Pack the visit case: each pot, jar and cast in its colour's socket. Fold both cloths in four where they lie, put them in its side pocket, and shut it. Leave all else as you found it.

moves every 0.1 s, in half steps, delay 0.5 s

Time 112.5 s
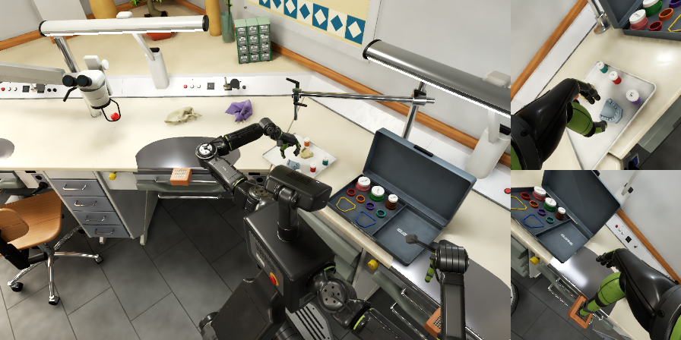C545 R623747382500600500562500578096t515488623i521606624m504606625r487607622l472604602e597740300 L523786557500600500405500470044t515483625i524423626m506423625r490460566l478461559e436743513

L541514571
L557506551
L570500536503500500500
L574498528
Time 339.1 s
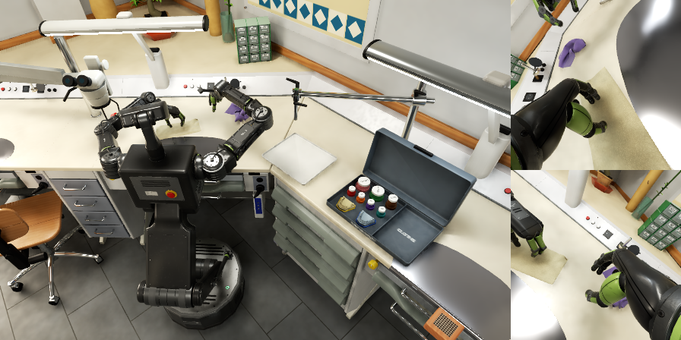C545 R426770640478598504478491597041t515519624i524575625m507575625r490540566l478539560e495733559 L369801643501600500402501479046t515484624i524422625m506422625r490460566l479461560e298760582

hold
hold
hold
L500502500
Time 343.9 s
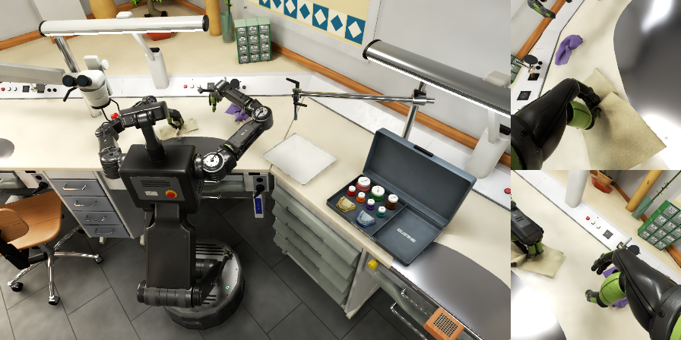C545 R426770640478598504478491597041t515519624i524575625m507575625r490540566l478539560e495733559 L369805643501600500402501479000t516454620i523442624m506444623r491459558l479459552e299763581

hold
Lt503476487
hold
Li497516493m503512494
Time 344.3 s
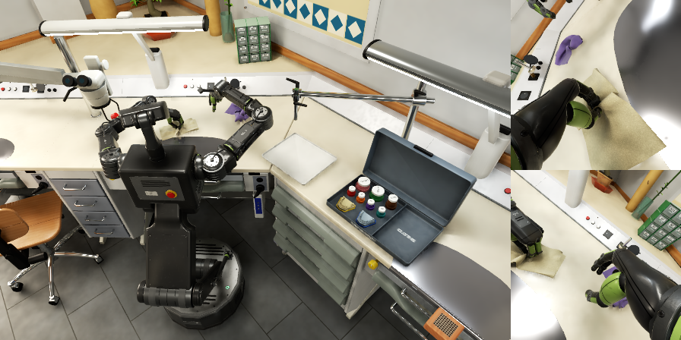C545 R426770640478598504478491597041t515519624i524575625m507575625r490540566l478539560e495733559 L369805643501600500402501479000t516454620i524443624m506445623r490459557l478458551e299763581

L499500499
L499494499m501513493
L500488497t502475487i497517493
L500478497t501474486
L500468497t501474486i496518492m496514493
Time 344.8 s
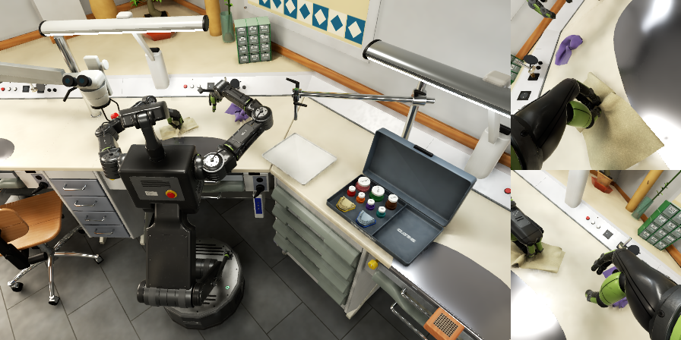C545 R426770640478598504478491597041t515519624i524575625m507575625r490540566l478539560e494733559 L369805643501600500402501479000t516454621i523443625m503447623r490457556l478458551e299763581

L500464497e503480505
L501466499t501474485m496515492e505476507
L501466499t501473485i494518492e504484504
L500466497e506488505
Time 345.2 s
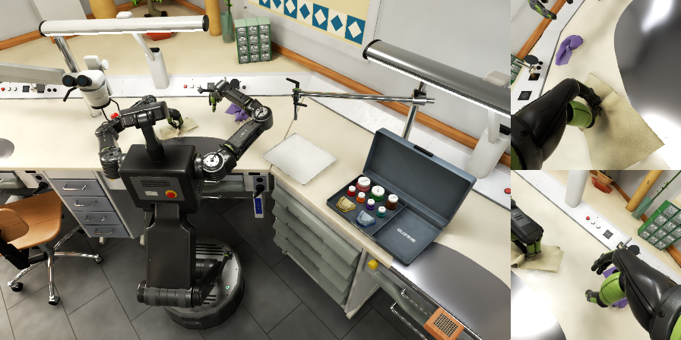C545 R426770640478598504478491597041t515519624i524575625m507575625r490540566l478539560e494733559 L369804643501600500402501479000t519454621i525443625m509446624r490457556l478458551e298762581

L500466497e504484504
L500468497i496519492
L500474497
L500484497
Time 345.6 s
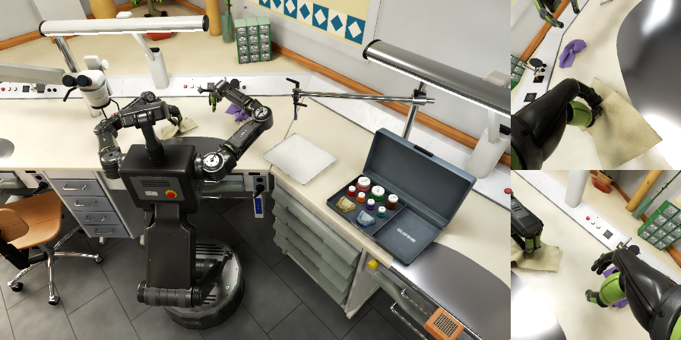C545 R426770640478598504478491597041t515519624i524575625m507575625r490540566l478539560e495733559 L369797643500600500402501479000t519454621i526443625m508447624r490457556l478458551e298758582

L500490500
hold
hold
hold
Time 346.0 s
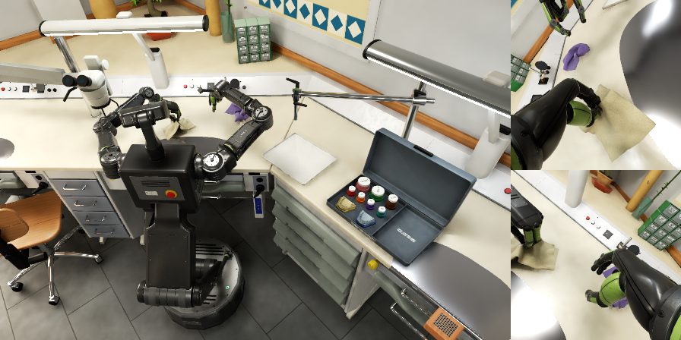C545 R426770640478598504478491597041t515519624i524575625m507575625r490540566l478539560e495733559 L369791643501600500402501479000t517453622i523442626m507447624r490457556l478458551e299755582

hold
L500490497
L500480497500498500500
L501466499500496500500
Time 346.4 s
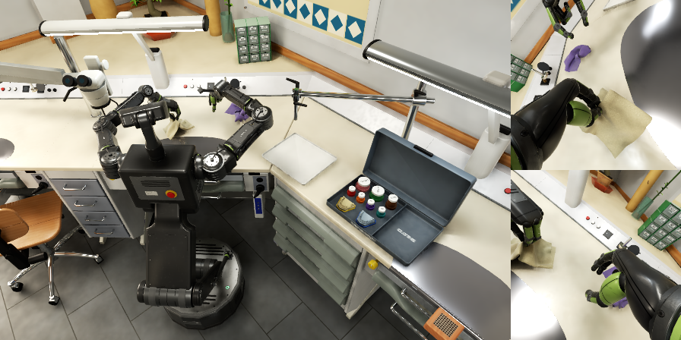C545 R426770640478598504478491597041t515519624i524575625m507575625r490540566l478539560e495733559 L369789643501600500402501479000t517453622i522442626m507447624r490457556l478458551e299754582

L500458500500494500500m498514492
L500454500500492500500
L500456503500492500500
L502458504500490500500
L502462507500488500500i498520492
L502474513501480499500
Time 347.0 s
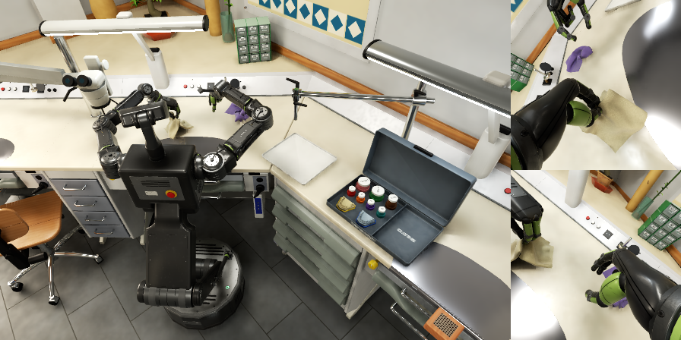C545 R426770640478598504478491597041t515519624i524575625m507575625r490540566l478539560e495733559 L369784643501600500403501477000t517453622i522442626m507447624r490457556l478458551e299751583

L501484520503474497500i496520491m497515491
L501490523503470497500t500472484
L503490524503470497500
L506488524503470497500i498521491e506482503
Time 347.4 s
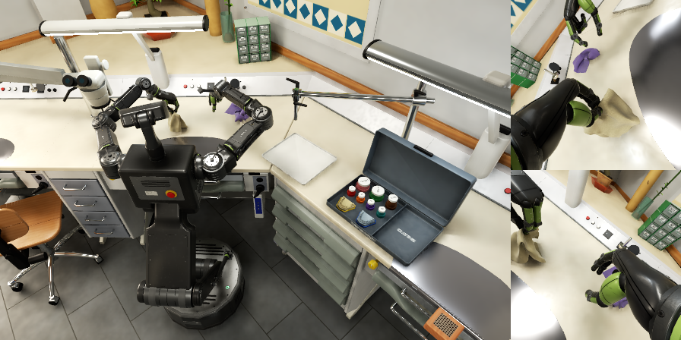C545 R426770640478598504478491597041t515519624i524575625m507575625r490540566l478539560e495733559 L369776644500600500405501470000t518454622i523442626m508447624r490457556l478458551e300747583

L504488522503470497500e506482503
L505488521503470497500
L505490521504470498500
L504488522504470498500
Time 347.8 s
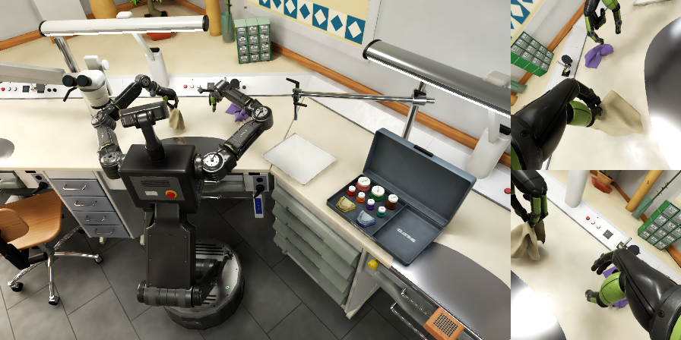C545 R426770640478598504478491597041t515519624i524575625m507575625r490540566l478539560e495733559 L370772649502600502412503452000t517453622i521442626m505448624r490457556l478458551e300746583

L504490522503470497500
L504490522503470497500
L504490522501470499500
L502490515501478499500
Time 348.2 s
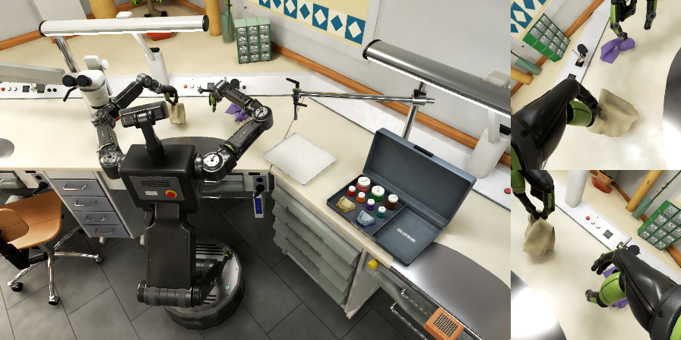C545 R426770640478598504478491597041t515519624i524575625m507575625r490540566l478539560e495733559 L371770655504600504425506434000t517453622i516441626m504450623r490457556l478458551e301743584

L500494508501486499500
L500496503
L500496500501498501500
hold
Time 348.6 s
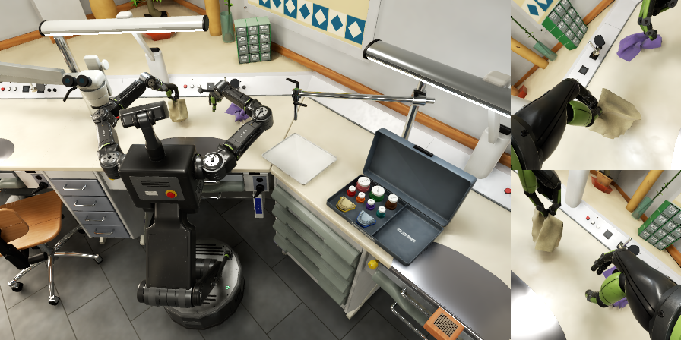C545 R426770640478598504478491597041t515519624i524575625m507575625r490540566l478539560e495733559 L372769660505600507442508419000t517453622i516441626m504451623r490457556l478458551e304740585

hold
hold
hold
hold
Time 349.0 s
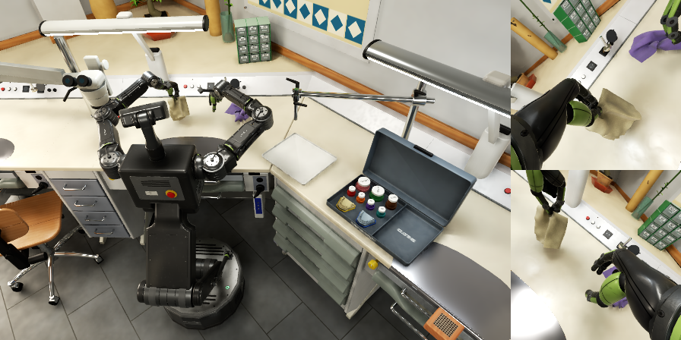C545 R426770640478598504478491597041t515519624i524575625m507575625r490540566l478539560e495733559 L372768663505600507450509414000t517453622i516441626m504451623r490457556l478458551e306740585

hold
hold
hold
hold
